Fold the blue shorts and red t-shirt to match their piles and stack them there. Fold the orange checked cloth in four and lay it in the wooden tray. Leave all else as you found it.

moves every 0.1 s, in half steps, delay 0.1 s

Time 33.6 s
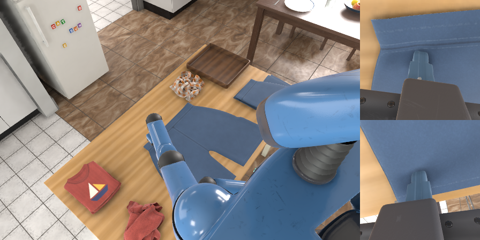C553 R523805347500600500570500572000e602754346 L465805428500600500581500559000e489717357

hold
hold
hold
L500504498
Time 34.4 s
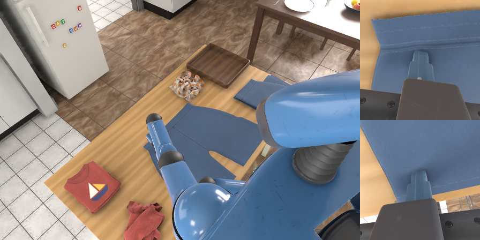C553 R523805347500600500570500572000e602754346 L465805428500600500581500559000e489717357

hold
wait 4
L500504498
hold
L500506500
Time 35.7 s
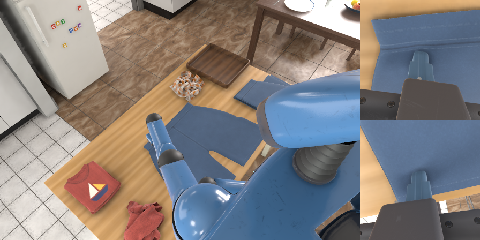C553 R523805347500600500570500572000e602754346 L465805428500600500581500559000e489716358

R502496500 L500494498
R502492500 L500492498
R502488500 L500488500
R500488500 L500488498
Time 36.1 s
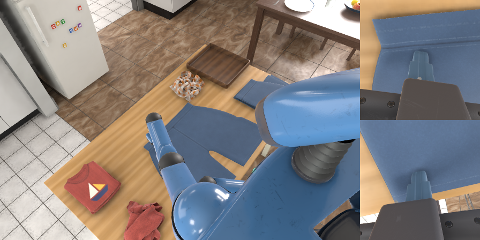C553 R523804347500600500570500572000e602754346 L465804428500600500581500559000e489718356

R500490500 L500488500
R500494500
L500498500
hold
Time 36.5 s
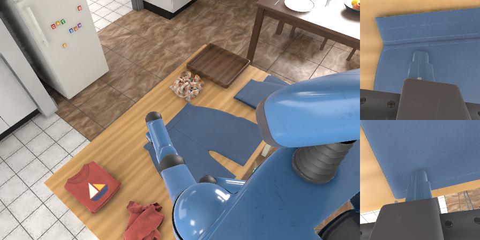C553 R523802347500600500570500572000e602754346 L465802427500600500581500559000e490720355

hold
R500500500500500500512 L502500498500500500512
R500500500500498500535 L503500496500498500535
R498502500 L501502494
R498504502500498500540 L501504494500498502540
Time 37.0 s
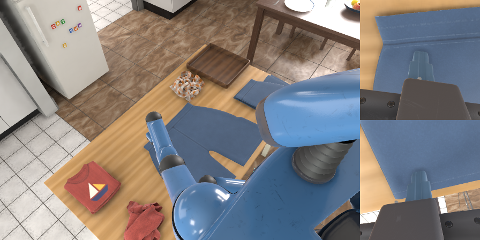C553 R523802347500600500569500572000e602754346 L466802427500600500580500559000e490720354

R498504502500498500540 L501504492500496502540
R500502502500498500540 L501502494500496500540
R500502500500498500540 L501502494500498500540
R498502500500498500540 L501502492500498500540
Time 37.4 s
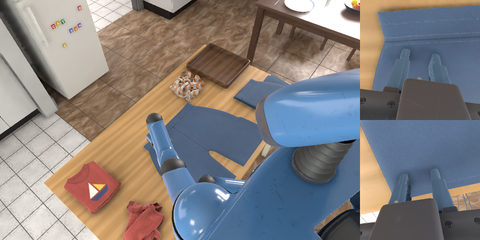C553 R522803347500600500568500573041e602754346 L466803426500600500579500561039e490723353

R498502500500498500539 L501502494500498500540
L501502496500498500500
R500500502
hold
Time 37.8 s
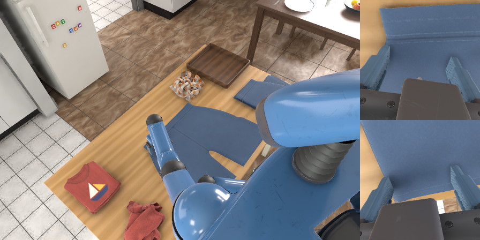C553 R522803347500600500567500574094e601754346 L466803425500600500578500563094e491724351

hold
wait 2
R500502498
R500504498 L500504500
R500506500
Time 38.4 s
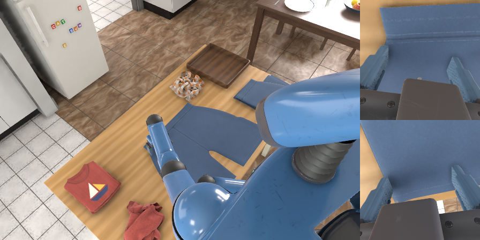C553 R522803348500600500567500574094e601754346 L466803424500600500578500563094e491724351

R500506500 L500504500
R502506502500500500494 L502504500500500500494
R504508503 L504502503
R505508505500500500490 L505500505500500500489
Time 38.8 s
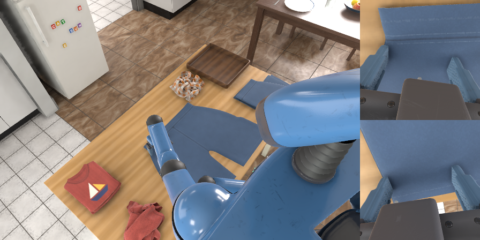C553 R522805348500600500567500574094e601754346 L466805424500600500578500563094e491724352

R507508505500500500490 L505502505
R507508505500500500490 L506504503500500500490
R507508505500498500490 L505504505500500500492
R507508507500500500490 L505506505500500500490
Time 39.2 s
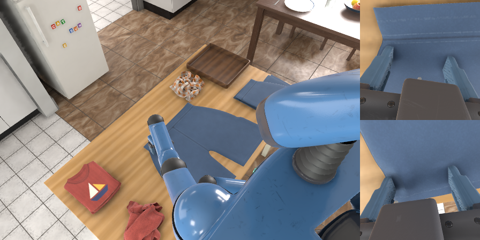C553 R523805349500600500567500574084e602754346 L467805425500600500578500563080e491723353

R507508505500500500495 L503506505
R507508505500500500490 L504506503500500500494
R507506507 L505506505
R507508507498500498494 L505506505500498500494
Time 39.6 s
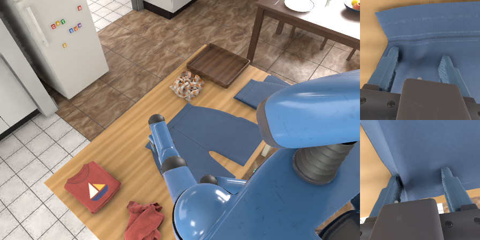C553 R524805350499600501567500574064e604754346 L468805426499600500578500562064e491721354

R507508507 L507506505
R507506505500500500494 L505506505500500500494
R507506507 L505506505
R507506507498500500494 L506506503500500500494
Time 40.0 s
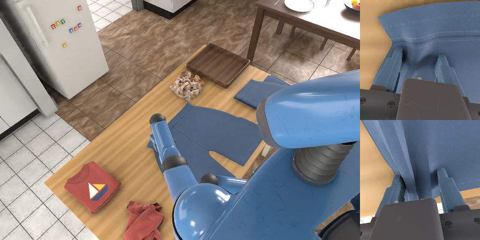C553 R525805351500600501567500574052e604754346 L469805427499600500578500563052e492720355

R507506507 L508506503
R507508505500500500494 L508506503500500500494
R507506505 L505506505
R507506505500500498494 L506506503498500498494
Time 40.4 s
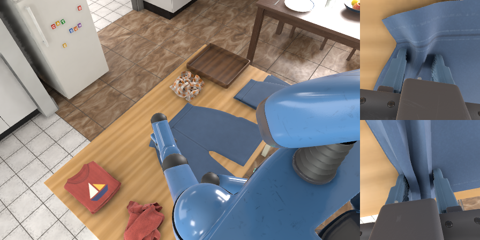C553 R526805352499600500567500574040e605754345 L471805428499600501578500563040e492720356

R507508507 L505506505
R507508507498500500494 L505506505500500500494
R507506507 L508506503
R507506505500500500495 L506506503500500500494
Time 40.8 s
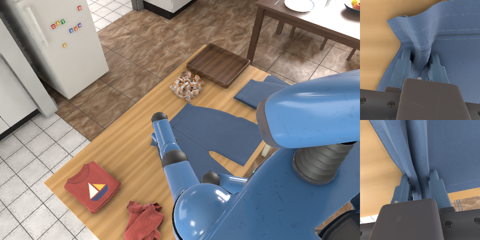C553 R527805353499600500567500574028e606754345 L472805429500600500578500563029e492717358

R507508507 L505506505
R507508507498500498494 L506506503500500500494
R509506507 L508506503
R507506505500500500494 L507506505500500500494
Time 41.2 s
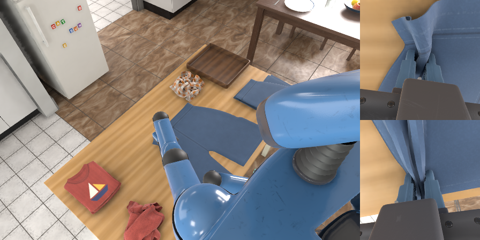C553 R528805354500600500567500574017e607754345 L473805430499600500578500563017e493716359

R507508505 L507506505
R507508505500500498496 L506506503500500498495
R507508507 L506504503
R505508505 L504506503
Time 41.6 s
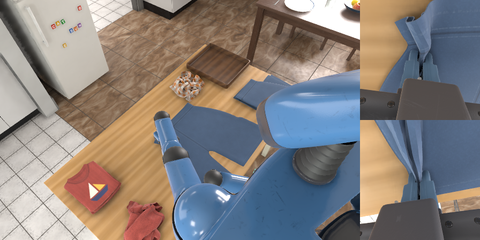C553 R529805355499600501567500574007e608754345 L474805431499600500578500563009e493714360

R505508505 L504506503
hold
hold
hold
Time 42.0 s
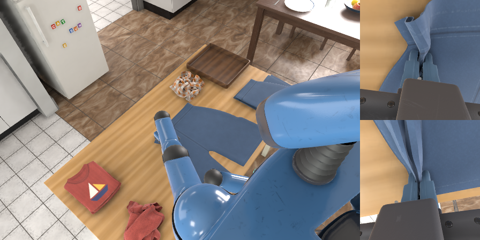C553 R529805355500600501567500574007e608754345 L475805431500600501578500563009e493713361

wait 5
R504510501
hold
hold
R504508503
hold
hold
hold
hold
L500508500
hold
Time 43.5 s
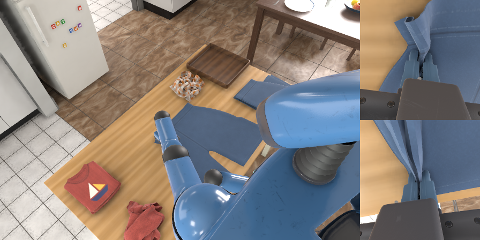C553 R529805355500600501567500574007e608754345 L475805431500600501578500563009e493713361

R504510503 L500506500
hold
hold
hold
R504508503
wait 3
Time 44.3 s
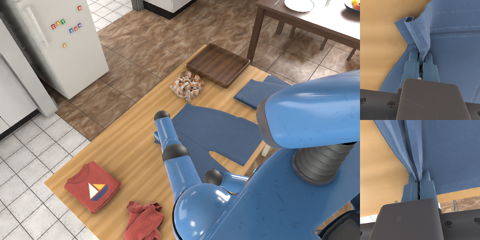C553 R529805355500600501567500574007e608754345 L475805431500600500578500563009e493712362

R504510501
hold
hold
R504508503
hold
hold
R504510503
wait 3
R504508501
hold
hold
R504510503498500500500
hold
L500504500
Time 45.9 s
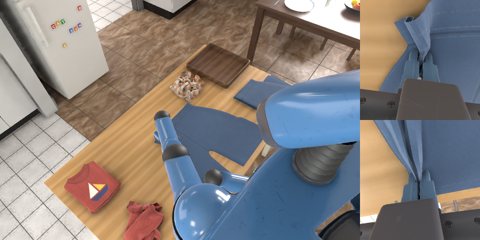C553 R529805355499600500567500574007e608754345 L475805431500600501578500563009e493712362

R504508503 L500506500
hold
hold
hold
hold
